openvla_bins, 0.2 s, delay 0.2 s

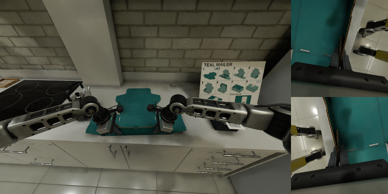R 50 172 503, -35 69 63, 0 -67 74, 5. L -138 176 501, 35 69 64, 4 67 -74, 7. Base. Head 0 41. Camera 1324, 0 -75 -66

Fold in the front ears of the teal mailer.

133 124 131 130 128 130 116 122 125 132 130 127 128 113 128 128 128 128 128
